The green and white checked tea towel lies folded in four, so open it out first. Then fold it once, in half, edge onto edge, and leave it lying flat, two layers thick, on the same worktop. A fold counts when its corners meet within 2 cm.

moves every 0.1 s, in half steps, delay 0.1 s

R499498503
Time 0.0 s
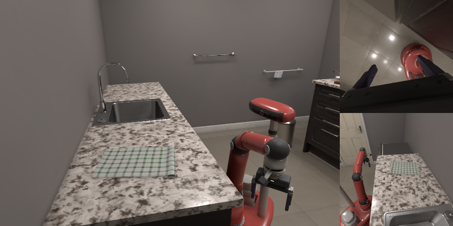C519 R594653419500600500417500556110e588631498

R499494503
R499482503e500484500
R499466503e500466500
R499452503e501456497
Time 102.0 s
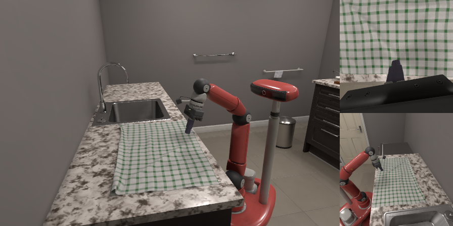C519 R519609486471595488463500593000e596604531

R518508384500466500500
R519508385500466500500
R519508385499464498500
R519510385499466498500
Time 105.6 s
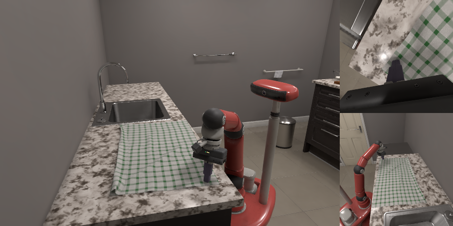C519 R532624417490598483415500552000e576606495

R499498503
hold
hold
hold
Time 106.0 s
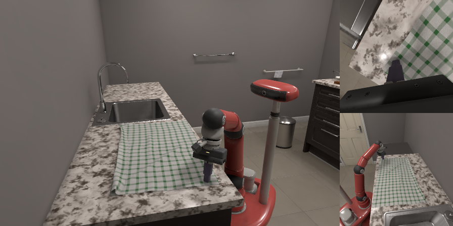C519 R532624417490598483415500552000e576606494

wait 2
R499500503
R504502502
R529502508
R557502515
R574502519
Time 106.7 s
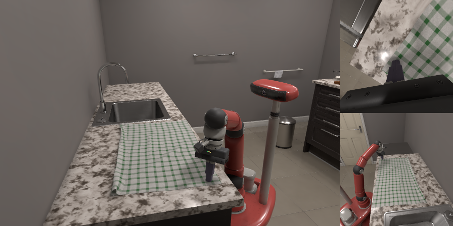C519 R538624418490598483415500552000e579605498

R571502518
R545502511
R513496506499500498510
R476464499489500502509
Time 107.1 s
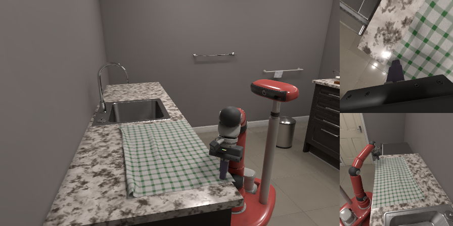C519 R548624420490598483415500552005e583604504

R445430495481500507509
R416430495478506510500
R399456491479510511504
R385476488480516513500
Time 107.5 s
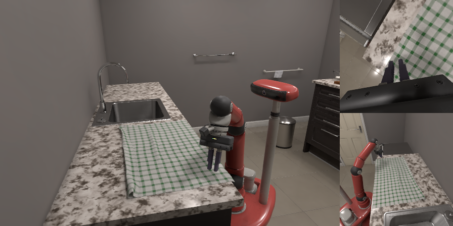C519 R535613419484595471416503554018e580605500

R381482489481518515505
R379486490481520515500
R378490488481520515504
R381496481478518517500
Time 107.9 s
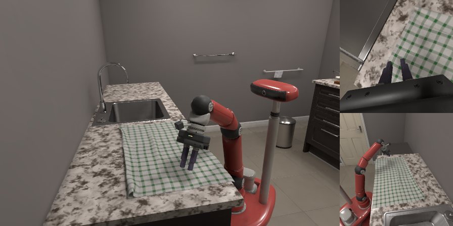C519 R507610415469587461424503565027e571607494

R381502474474518522503
R384508472470516527500
R392510472471514526500
R431506482479510516500
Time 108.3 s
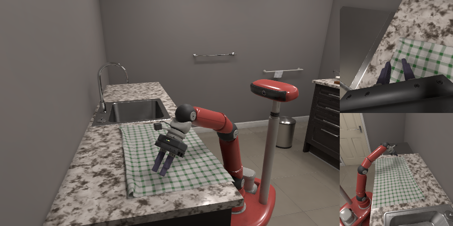C519 R485611410453574451431504572030e568608493

hold
hold
R504498502
R499502503502502499532
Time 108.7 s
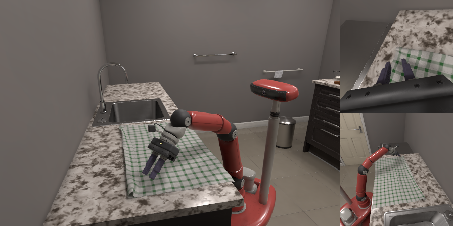C519 R480611408448568448433506574030e567608493

R500510514506516498500
R501518528511532495540
R504520536513540491540
R500524533513540491540
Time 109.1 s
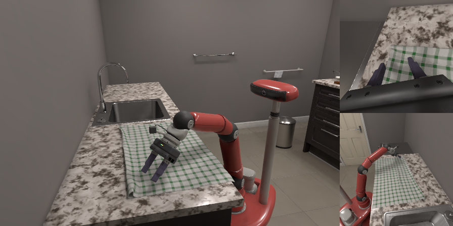C519 R480614411443572460445503583068e569608492

R491528527510532494527
R484530520507524496514
R474530512503516498500
R469524503499510503500
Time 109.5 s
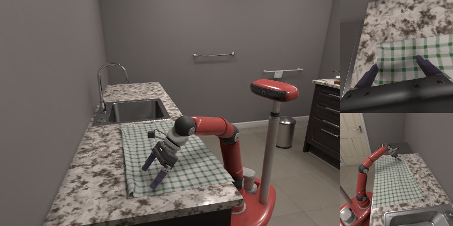C519 R478620416440577477464499593104e568610488

R460512500497504507500
R456502495495502510500
R452498493494500513500
R455494493495500515500
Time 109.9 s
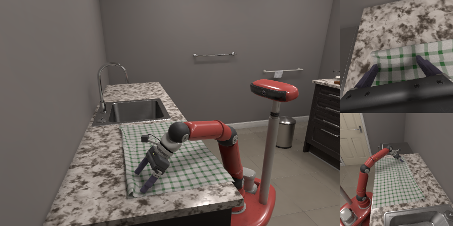C519 R468623415434572477467500595104e565611485

R455490493495500518500
R456486490492500522500
R454484491491500523500
R452482493491500523500
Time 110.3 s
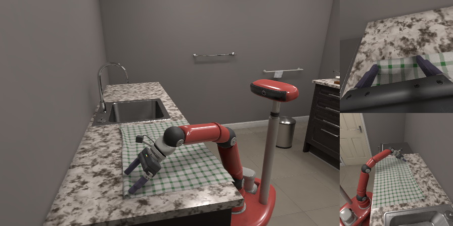C519 R458621412425561474468500595104e564612484

R451480491494500523500
R455476493494500523496
R474454505492500524500
R496438519490498525500
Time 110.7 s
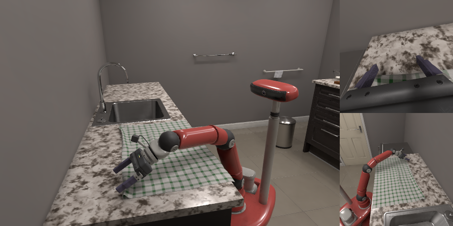C519 R449615411416546472468499595100e563613482

R506450517
R504482509497500507500
hold
hold
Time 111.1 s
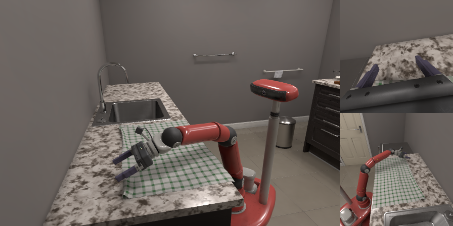C519 R450609413413539470467500594100e565611485

hold
hold
hold
R539498508505496482503
R577500517512492466504
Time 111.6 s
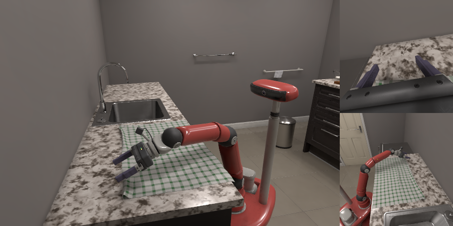C519 R453610413415543470466500594103e566611486

R596514519515492460500
R582540514516494461500
R554556506513494468500
R524556504509496477500
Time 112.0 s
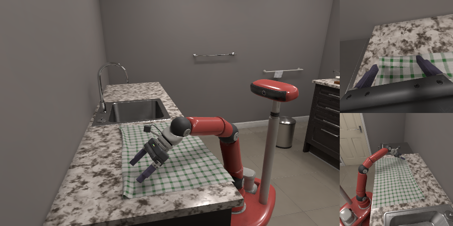C519 R468614416429564471462500592104e568609489

R491544501
R467526497498500501500
R452510495495500510500
R448500493494500516500
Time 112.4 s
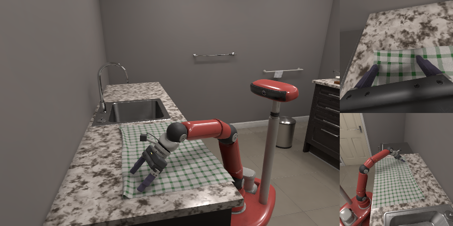C519 R465622415432568471461500592104e567610488

R448498493494500516500
R448498493493500514500
R448494493494500513500
R452488493494500513500
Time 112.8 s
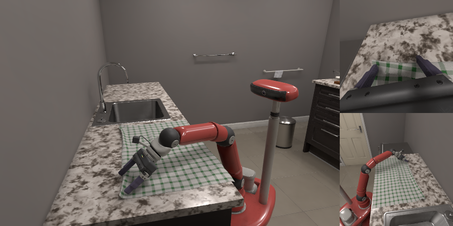C519 R454622413426559468461500592104e563612486

R472464497491500520500
R491442508489502524500
R507440541494504513500
R513458572501506497500
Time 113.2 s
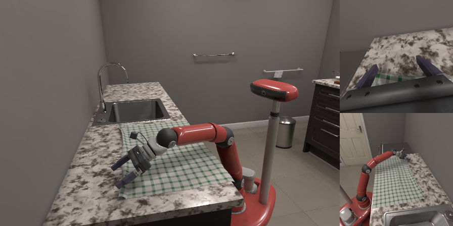C519 R449614413418547466462500592104e562612485

R517472596505508485500
R522482600507510481500
R526494600508510478500
R529504600508510476500
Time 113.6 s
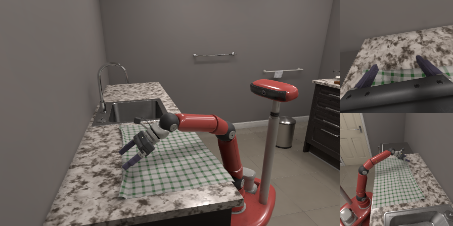C519 R453609433421556473467500595104e566609494

R530508602508510476500
R529508593506510477500
R519504559505506485500
R505502523
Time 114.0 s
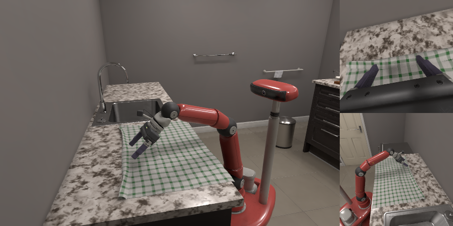C519 R459611453431569481474500597104e570606502

hold
hold
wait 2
R503498501
hold
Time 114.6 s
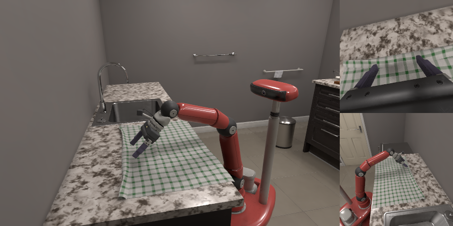C519 R459611453431570482474500597104e569606502

hold
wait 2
R499500506500502500500
R493500512500504500500
R486502519500506500500
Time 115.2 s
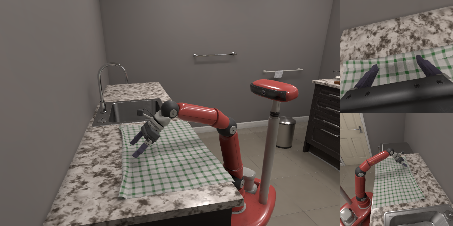C519 R459611453431570482474500597104e570606502

R481502526501506502500
R477504534501508502500e488502508
R470504543501510502500e482502509
R464506552501514502500e479502509
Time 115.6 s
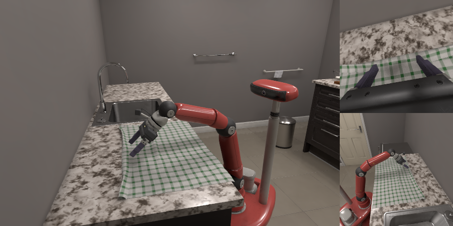C519 R454612459429569486480499598104e567607503

R463506557501514502500e479504509
R461506565501516502500e479504511
R461506573501516502500e476504515
R459506581501518502500e476504518
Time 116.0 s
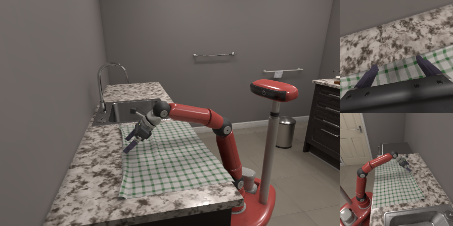C519 R446613472428569495491498600104e562607505

R458506586499518503500e475506521
R460504593499520503500e476506525
R464504599499520503500e478504528
R468502602498520504500e480504532
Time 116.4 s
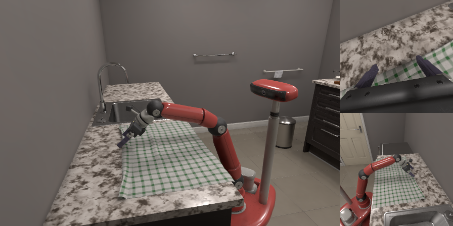C519 R437615490427568505504498600104e557608510

R473502603498520504500e484506534
R477500605498520504500e485506536
R482498605498518504500e488506536
R487496601499518506500e491504537
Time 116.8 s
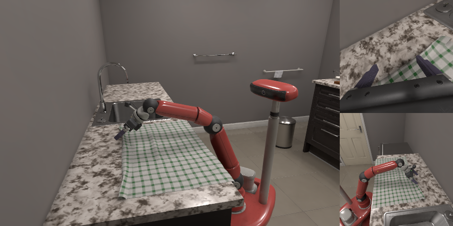C519 R431615512426566514519500598104e554609518

R493494597499518506500e494504535
R497492592498516504500e496504534
R500492585496514505500e497504533
R503494579498514504500e500504529
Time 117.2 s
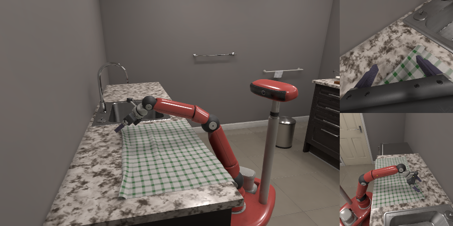C519 R429615530427564521529502596104e553610523

R506494568498512504500e502502525
R507492555498510504500e504502521
R508494545499508503500e504502517
R504496533499506503500e502502511
